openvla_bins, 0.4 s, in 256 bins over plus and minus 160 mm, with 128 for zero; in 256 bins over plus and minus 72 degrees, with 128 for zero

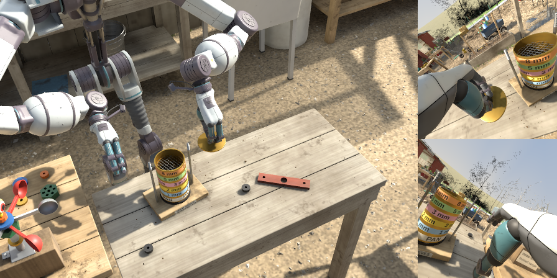R -315 96 1557, 25 95 15, 25 9 -97, 119, tips 21 -14 151, 33 130 154, 9 130 155. L 7 -11 1627, 6 71 70, -51 -59 63, 8, tips 22 -45 152, 34 -73 154, 9 -74 154. Base. Camera 2088, -5 -70 -71

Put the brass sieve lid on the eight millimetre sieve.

128 128 128 128 128 128 255 128 128 128 128 128 128 128 128 128 93 91 75 128 127 127 0 127 131 130 128 126 129 128 126 129 128 128 128
